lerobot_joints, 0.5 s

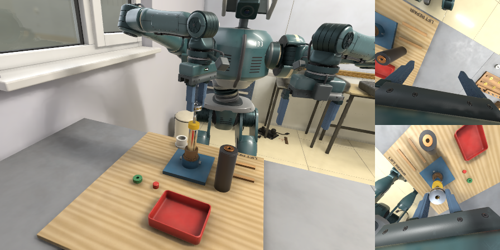R joints 113 36 -103 94 -71 90 1, 477 -159 236, 0 0 -100, 82 -58 0, 38. L joints 103 29 -91 84 -79 97 -125, 510 132 230, 0 0 -100, 0 100 0, 110. Torso joints 342. Base. Camera 1045 -143 456, -89 -6 -45, -10 99 7
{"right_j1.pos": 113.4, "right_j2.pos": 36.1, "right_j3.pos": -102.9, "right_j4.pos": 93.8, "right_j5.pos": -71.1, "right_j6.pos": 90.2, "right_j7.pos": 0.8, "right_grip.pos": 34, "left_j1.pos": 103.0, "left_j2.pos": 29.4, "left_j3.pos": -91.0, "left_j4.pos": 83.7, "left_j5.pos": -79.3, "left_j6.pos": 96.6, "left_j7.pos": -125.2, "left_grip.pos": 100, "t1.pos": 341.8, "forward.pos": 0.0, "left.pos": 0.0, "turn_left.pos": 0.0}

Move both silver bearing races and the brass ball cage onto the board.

{"right_j1.pos": 116.8, "right_j2.pos": 43.4, "right_j3.pos": -101.1, "right_j4.pos": 97.8, "right_j5.pos": -69.7, "right_j6.pos": 95.1, "right_j7.pos": -1.3, "right_grip.pos": 25, "left_j1.pos": 103.1, "left_j2.pos": 29.4, "left_j3.pos": -91.0, "left_j4.pos": 83.6, "left_j5.pos": -79.3, "left_j6.pos": 96.6, "left_j7.pos": -125.2, "left_grip.pos": 100, "t1.pos": 341.8, "forward.pos": -0.2, "left.pos": -0.1, "turn_left.pos": 0.0}
